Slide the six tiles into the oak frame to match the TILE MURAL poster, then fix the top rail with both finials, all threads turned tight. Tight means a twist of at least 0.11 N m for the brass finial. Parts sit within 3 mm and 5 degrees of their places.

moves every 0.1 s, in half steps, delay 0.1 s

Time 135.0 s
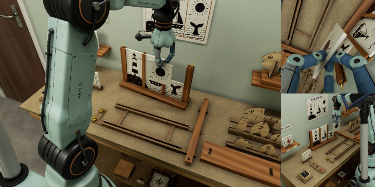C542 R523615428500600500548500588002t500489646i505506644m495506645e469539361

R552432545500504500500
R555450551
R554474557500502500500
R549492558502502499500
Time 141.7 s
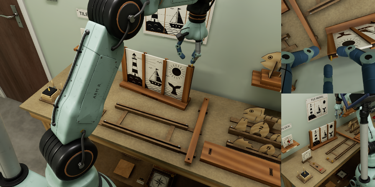C542 R551618425499600500471500596041t500472647i524514646m476514647e486548369

R529570432499462498500
R527572434500462500500t500495500i504502500m496503500
R528574438502462499500i503502500m497502500
R525576443502464499500t500496500i504502500m496502500
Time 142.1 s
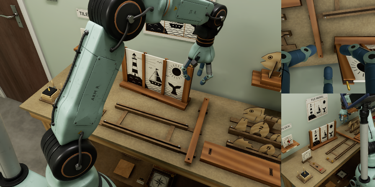C542 R557633411499600500445500584051t500466647i529517647m471517647e487547365

R521580451499464498500
R518582458499462498500t500497500i503502500m497501500
R516584468500462500500i502501500
R511584474500464500500
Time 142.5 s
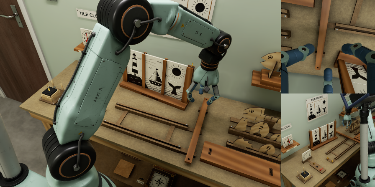C542 R561652402499600500424499565058t500463647i532519647m468518647e493550365

R508582481500468497500m499501500
R505578486500470497500
R504562492500476500500
R502548496500482500500
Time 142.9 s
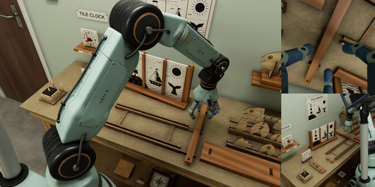C542 R562668398500600500411500547059t500463647i532519647m467519647e499555367

R500530500500490500500
R498516501500494500500
hold
hold
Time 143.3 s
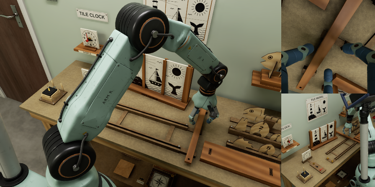C542 R562673398500600500409500541059t500463647i532519647m467519647e501557368

hold
R500510500
R500520500
R500526503
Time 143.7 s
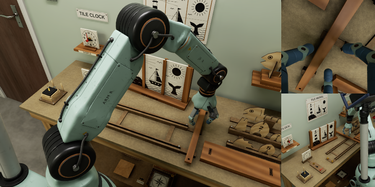C542 R562675398499600500409500541059t500463647i532519647m467519647e501557369

R500530503
R498534501
R500532500
R500524500
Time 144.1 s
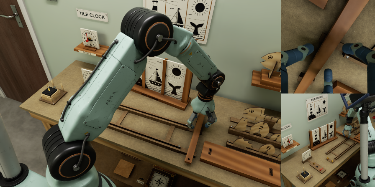C542 R562681399499600500409500541059t500463647i532519647m467519647e504561371

R500518500t500507500i495497500m505497500
R500510500t500513500i490494500m511494500
R500504500t500513500i490494500m511494500
R500502500t500511500i489494500m511494500
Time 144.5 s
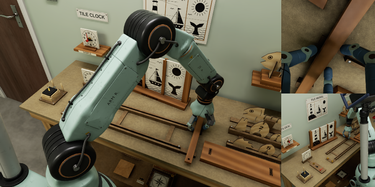C542 R562684399500600500409500541040t500473647i525514647m475515647e505562371

Rt500503500i495497500m505497500
Rt500500499i501500499m505496499
Rt500508497i495495497m506495497
Rt500516493i485490492m514490492
